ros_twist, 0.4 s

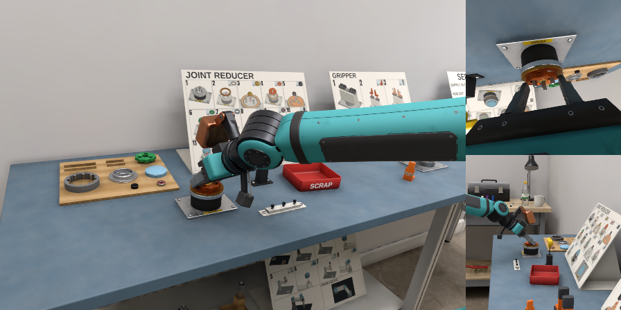R 487 148 918, 74 7 -67, -9 100 0, 58. Camera -116 491 1258, 77 -52 -37, -53 -84 8

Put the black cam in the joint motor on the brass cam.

twist: {linear: {x: 0.000, y: 0.000, z: 0.003}, angular: {x: 0.00, y: 0.00, z: 0.00}}
gripper: {position: 0.069}
